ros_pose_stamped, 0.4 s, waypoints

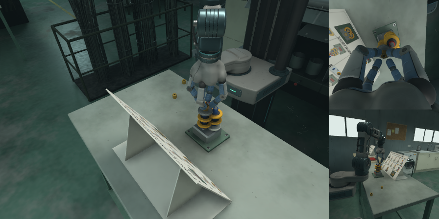R 463 197 1033, 0 1 -100, -44 90 1, 24, tips 0 -22 157, 21 0 157, 0 21 158, -22 0 158. Base. Camera 894 598 1503, -41 -64 -65, -80 59 -6
pose: {position: {x: 0.4634, y: 0.1971, z: 1.0329}, orientation: {x: -0.224, y: 0.975, z: 0.003, w: 0.000}}
gripper: {position: 0.0238}
thumb: {thumb_x: 0.0000, thumb_y: -0.0216, thumb_z: 0.1571}
index: {index_x: 0.0211, index_y: 0.0000, index_z: 0.1572}
middle: {middle_x: 0.0000, middle_y: 0.0213, middle_z: 0.1576}
ring: {ring_x: -0.0215, ring_y: 0.0000, ring_z: 0.1577}
base: {forward: 0.0000, left: 0.0000, turn_left: 0.000}

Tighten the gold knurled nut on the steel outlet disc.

pose: {position: {x: 0.4631, y: 0.1966, z: 1.0210}, orientation: {x: -0.616, y: 0.787, z: 0.001, w: -0.001}}
gripper: {position: 0.0236}
index: {index_x: 0.0207, index_y: 0.0000, index_z: 0.1572}
middle: {middle_x: 0.0000, middle_y: 0.0214, middle_z: 0.1576}
ring: {ring_x: -0.0220, ring_y: 0.0000, ring_z: 0.1577}
